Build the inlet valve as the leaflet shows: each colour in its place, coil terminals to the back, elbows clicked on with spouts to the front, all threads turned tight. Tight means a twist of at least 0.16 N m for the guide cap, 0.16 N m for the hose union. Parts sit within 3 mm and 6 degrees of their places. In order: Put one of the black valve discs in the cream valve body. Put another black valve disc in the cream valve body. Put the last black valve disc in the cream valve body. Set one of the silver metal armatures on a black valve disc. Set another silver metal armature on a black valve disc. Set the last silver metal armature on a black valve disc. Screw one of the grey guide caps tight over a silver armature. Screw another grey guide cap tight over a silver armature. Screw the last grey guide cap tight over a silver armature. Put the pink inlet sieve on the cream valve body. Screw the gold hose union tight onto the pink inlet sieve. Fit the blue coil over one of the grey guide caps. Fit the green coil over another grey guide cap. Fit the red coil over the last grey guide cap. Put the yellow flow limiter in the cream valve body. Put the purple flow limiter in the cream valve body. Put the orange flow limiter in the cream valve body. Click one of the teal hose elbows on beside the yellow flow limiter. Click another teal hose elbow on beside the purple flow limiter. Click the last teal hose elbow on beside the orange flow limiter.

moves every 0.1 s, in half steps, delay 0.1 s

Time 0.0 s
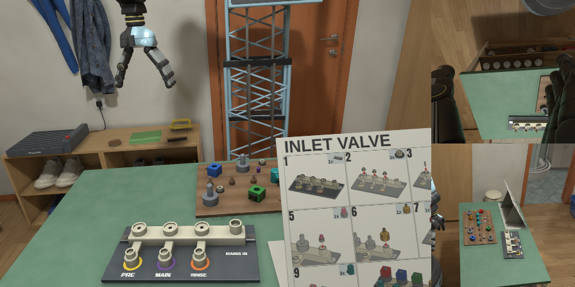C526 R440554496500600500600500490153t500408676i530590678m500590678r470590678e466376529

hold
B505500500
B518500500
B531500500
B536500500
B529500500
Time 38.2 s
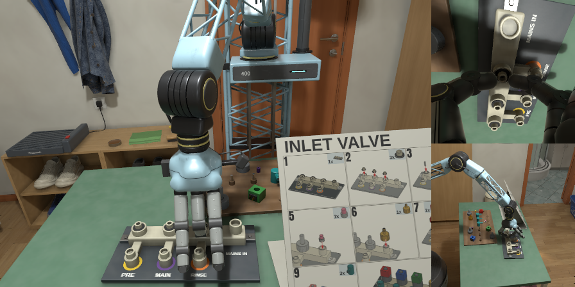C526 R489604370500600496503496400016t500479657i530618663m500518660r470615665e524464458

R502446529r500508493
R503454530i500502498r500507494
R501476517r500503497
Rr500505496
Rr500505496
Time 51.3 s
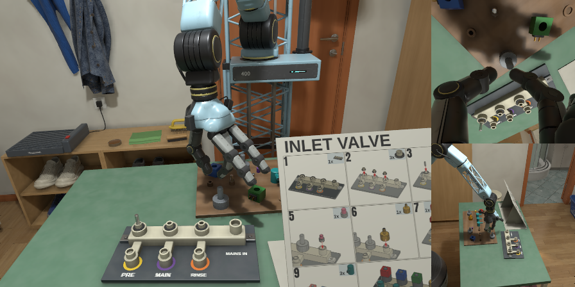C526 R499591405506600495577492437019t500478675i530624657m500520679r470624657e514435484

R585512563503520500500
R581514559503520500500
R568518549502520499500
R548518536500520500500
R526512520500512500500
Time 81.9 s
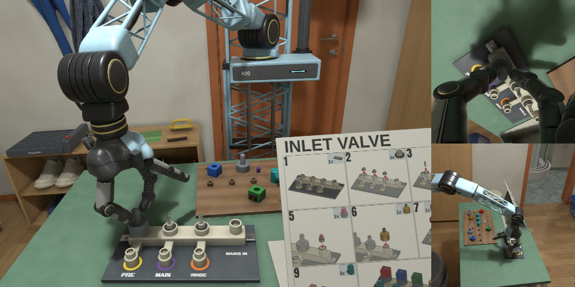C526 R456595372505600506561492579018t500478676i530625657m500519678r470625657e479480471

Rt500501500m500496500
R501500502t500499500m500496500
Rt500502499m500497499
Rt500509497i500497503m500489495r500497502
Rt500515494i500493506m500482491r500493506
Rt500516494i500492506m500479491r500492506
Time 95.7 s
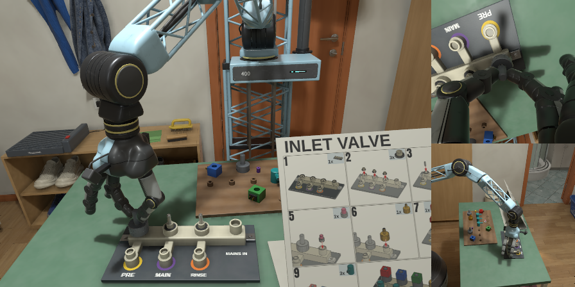C526 R455595372495600503413494550009t500482675i530595676m500514677r470598675e523476452

R500502500501586502500
R500502500502586499500
R500502500502588499500e509528488
R500502500502588499500e523538484
R500502500500582500500
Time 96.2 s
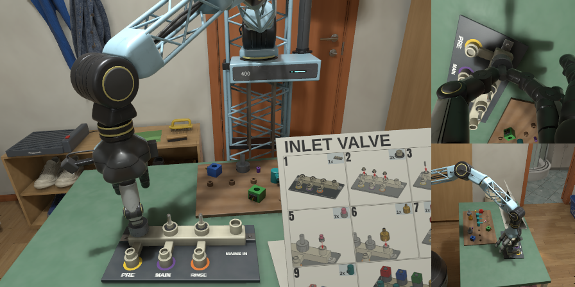C526 R455596372499600507478493597009t500482675i530595676m500514677r470598675e526483449

R500502500500572500500
R500502500500546500500
R500502500502518499500
hold
hold
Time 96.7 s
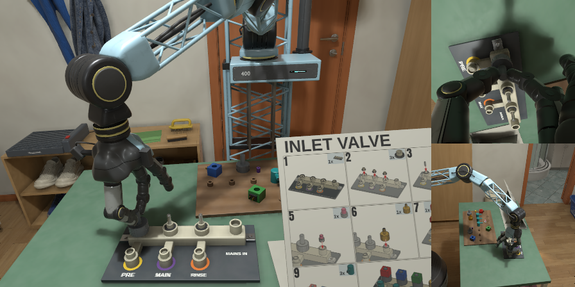C526 R455596372503600507531493595009t500482675i530595676m500514677r470598675e528488447

Rt500508497m500487495r500499500
R500500500t500501499m500498499r500499500
Rt500499500m500501500r500501500
R501500502500494500500r500501500
R501502502498472501500t500499500e509498498
R500502500498446501500t500499500m500501500
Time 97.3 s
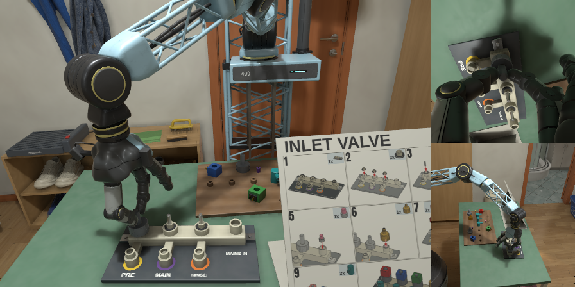C526 R455596372503600507526493596013t500481675i530595676m500516677r470599675e528488447

R502502499500426500500t500496500m500504500
R500500500500414500500t500491500i500513493m500509500r500512493
R500498500498412501500t500489500i500520489m500512500r500515491
R501498502498414501500t500488500m500513500r500515490
R501498502498414501500t500489500i500514490m500511500r500512491
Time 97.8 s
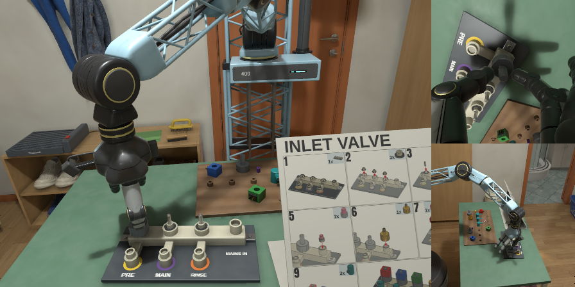C526 R456596372497600506455493589031t500472676i530610668m500526678r470610669e528484448

R500500503500414500500i500511491r500511491
R500498500500414500500i500509493r500509492
R500500500498416501500r500506495
R501498502498416501500i500502498
R500498503500416500500r500502499e487474515
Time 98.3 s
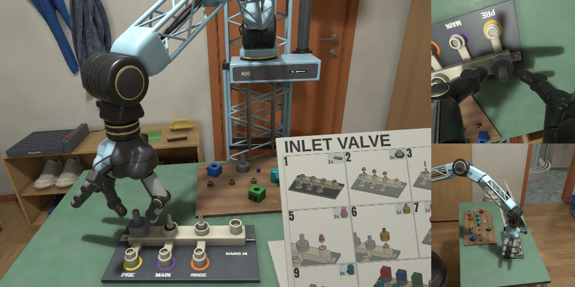C526 R455596372494600502404493528049t500463676i530625657m500535678r470624658e525477452

R498498501500414500500i500501499
R500500500500414500500i500505496
R500500503500414500500i500505496
R500498503499412498500i500502498
R500498500499412498500
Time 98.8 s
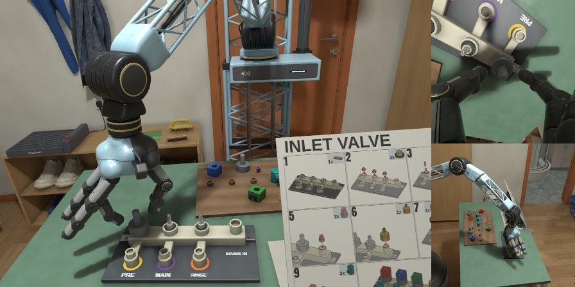C526 R455596372494600497414494449049t500463676i530625656m500535678r470625657e519470456

R498498501497412500500
R498500501498412501500i500502498
R498500501500412500500i500503497
R499500498500410500500
R498498501499410498500
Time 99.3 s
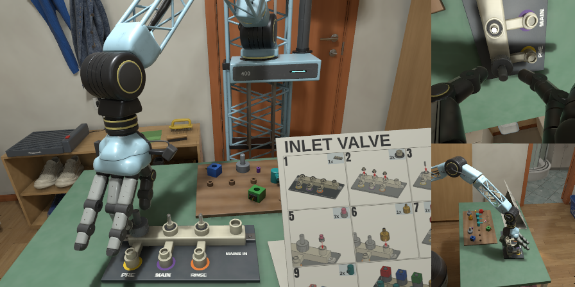C526 R455596372499600494481493402049t500463676i530622659m500535678r470625657e507466462

R498498501499412498500
R498500501500420500500i500504496
R500502500500432500500
R500512500503460500500
R500528500507486502500
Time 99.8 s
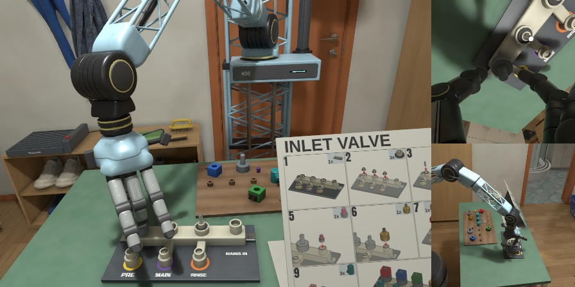C526 R455596372504600494552493415049t500463676i530622659m500535678r470625657e496468466

R502536499
R500528497
R498516501
hold
R503500500
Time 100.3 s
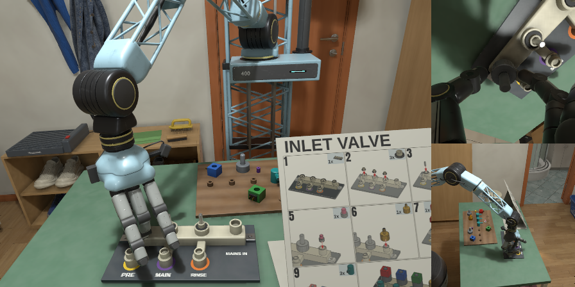C526 R455603372503600498554497416049t500463676i530622659m500535678r470625657e495473464

hold
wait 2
Rt500503500i500503498m500498500
R502498499t500504500m500496500
Rt500504500
Rt500504500m500496500
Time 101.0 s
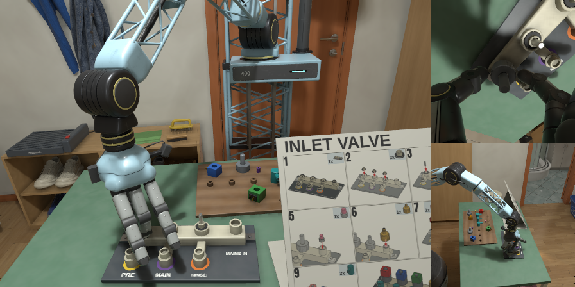C526 R456603372503600497554496416046t500464676i530623658m500533678r470625657e496473464

R500500500t500504500m500496500
Rt500504500
Rt500504500m500496500
Rt500499500
Rt500502500
Rt500508498i500495504m500488497r500497503
Rt500515495i500493506m500480493r500493506
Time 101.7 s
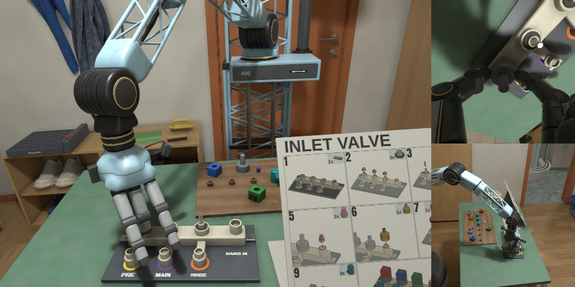C526 R456603372503600497554496416036t500468676i530624657m500528678r470625657e496473464

Rt500517495i500493506m500477492r500492507
R500500500500512500500t500517495i500492506m500476492r500492506
R500500500500534500500i500492506r500492506
R500500500500554500500i500492506m500476491r500492506
R500500500500572500500i500492505r500492505
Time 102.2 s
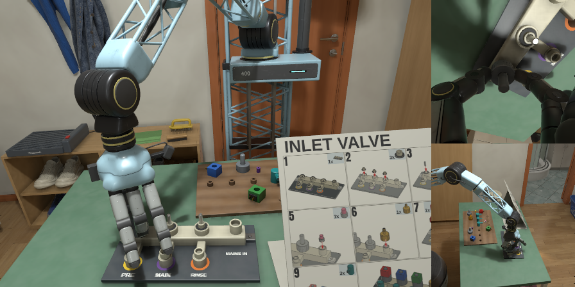C526 R456603372502600497539497408033t500471675i530613666m500526678r470613666e497473463

R500500500500582500500i500492505r500493505e541498481
R502500499501586502500i500492505r500496502
R502500499501586502500i500492505r500496502
R500500500500586500500i500493504r500500499
R500500500500580500500
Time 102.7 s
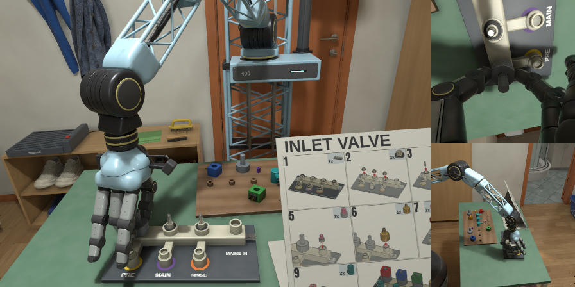C526 R455603372499600497463497407033t500470676i530601674m500526677r470601675e507473459

R502500499500568500500
R502500499500554500500
R500500500500538500500
R500500500500534500500
R497502502500536500500
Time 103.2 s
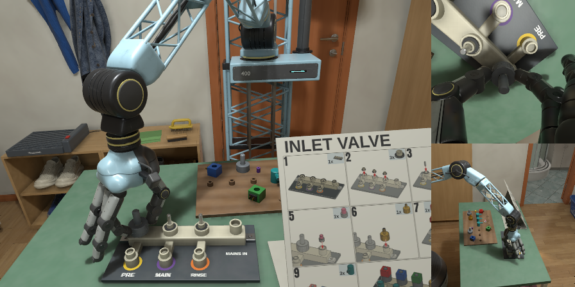C526 R456603371498600498422497438033t500470676i530598675m500527678r470601674e513474456

R496502505502536499500
R496502508503532500500
R495502509501526502500
hold
hold
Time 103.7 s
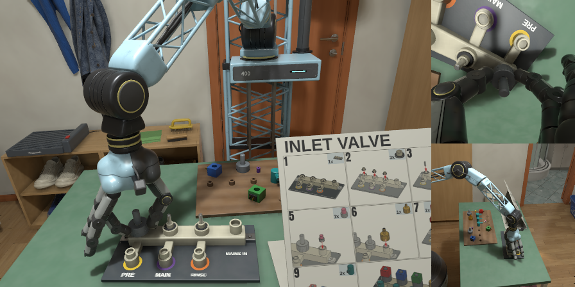C526 R456603370497600498408497461031t500473675i530598675m500526677r470601674e516476454

hold
Rt500508498i500499500m500486496r500504498
Rt500501500i500499500m500499500r500501500
Rt500499500i500501500m500501500
Ri500501500
Rt500500499m500499499
